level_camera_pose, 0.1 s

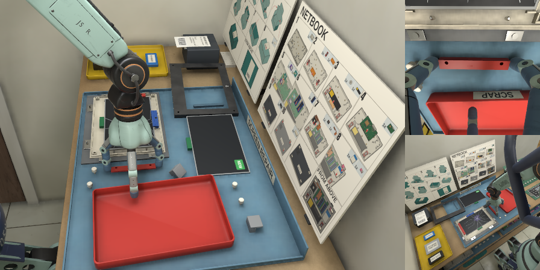R -124 636 618, 2 99 -14, 94 -6 -33, 120, tips 0 -66 148, 58 37 147, -60 35 146. Base. Camera 662, 4 64 77, 100 -6 0
R469659404502599486594494467120t500500500i500500500m500500500 B500500500

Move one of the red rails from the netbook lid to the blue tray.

R469659404502599486594494467130t500493500i506502500m495503500
